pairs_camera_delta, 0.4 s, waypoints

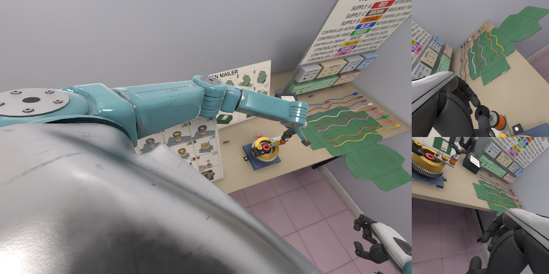R 449 301 415, 0 53 85, 46 -75 47, 16, tips 16 25 107, 17 69 107, 6 43 74. L 369 -6 618, -1 52 86, -85 45 -28, 9, tips 18 -30 106, 17 -66 107, 6 -44 71. Base. Head 39 58. Camera 673, 0 -53 -85

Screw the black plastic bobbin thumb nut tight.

R: position x=+0 y=+0 z=+0 grip=-1 index index_x=+1 index_y=-1 index_z=+0 middle middle_x=+0 middle_y=+0 middle_z=+0 | L: position x=+1 y=+0 z=+0 rotation rx=-0.3 ry=+8.7 rz=+13.8 grip=-9 thumb thumb_x=+0 thumb_y=-2 thumb_z=+0 index index_x=+0 index_y=+1 index_z=+0 middle middle_x=+0 middle_y=+0 middle_z=+0 | base forward=+0 left=+0 turn_left=+0.0
